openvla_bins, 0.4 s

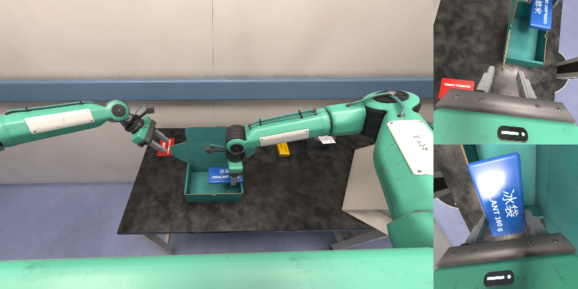R 65 120 669, 1 67 75, -4 -74 67, 75. L -216 0 665, 58 53 62, 3 75 -66, 45. Base. Head -1 49. Camera 728, 0 -66 -75

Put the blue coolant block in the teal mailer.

96 135 144 128 128 128 150 128 128 128 128 128 128 105 128 128 128 128 128
